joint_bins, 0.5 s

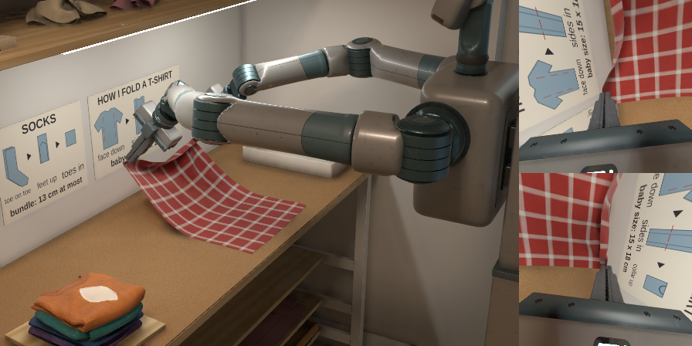R joints 90 30 -99 74 -123 54 -32, 899 -223 163, 67 -1 -74, 74 0 67, 3. L joints 92 9 -101 57 -119 56 -29, 929 53 179, 67 0 -74, -74 1 -67, 1. Torso joints 697. Base. Camera -311 1519 892, 46 -80 -37, -87 -50 -1

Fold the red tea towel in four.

131 134 128 142 125 134 135 0 134 137 127 151 124 136 141 1 128 128 128 128
